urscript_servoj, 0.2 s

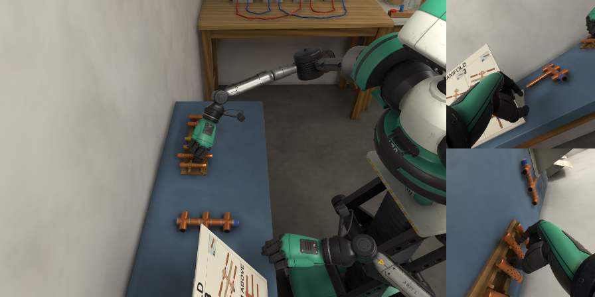R joints 45 62 -51 80 104 -45 -96, 573 -342 32, 50 -10 -86, 17 98 -2, 23, tips 15 20 124, 15 73 125, 6 43 74, -10 40 66, -21 39 59. L joints 12 57 -52 136 -28 -50 81, 414 95 76, 51 -21 -83, -82 16 -55, 13, tips 15 -27 124, 15 -67 125, 6 -44 74, -10 -40 66, -21 -39 60. Torso joints 286. Base. Camera 570 479 837, -8 -72 -69, -99 14 -3
servoj([0.7913, 1.0771, -0.8955, 1.3914, 1.8174, -0.7814, -1.6684]) # right
rq_move(194) # right
set_thumb([0.015, 0.020, 0.124]) # right
set_index([0.015, 0.073, 0.125]) # right
set_middle([0.006, 0.043, 0.074]) # right
set_ring([-0.010, 0.040, 0.066]) # right
set_little([-0.021, 0.039, 0.059]) # right
servoj([0.2075, 1.0024, -0.9139, 2.3653, -0.4888, -0.8736, 1.4098]) # left
rq_move(221) # left
set_thumb([0.015, -0.027, 0.124]) # left
set_index([0.015, -0.067, 0.125]) # left
set_middle([0.006, -0.044, 0.074]) # left
set_ring([-0.010, -0.040, 0.066]) # left
set_little([-0.021, -0.039, 0.060]) # left
set_torso([0.286])
set_base([0.000, 0.000, 0.0000])

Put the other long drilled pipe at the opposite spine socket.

servoj([0.7917, 1.0768, -0.8961, 1.3914, 1.8164, -0.7817, -1.6676]) # right
rq_move(206) # right
set_thumb([0.015, 0.024, 0.124]) # right
set_index([0.015, 0.069, 0.125]) # right
set_middle([0.006, 0.044, 0.074]) # right
rq_move(219) # left
set_thumb([0.015, -0.027, 0.125]) # left
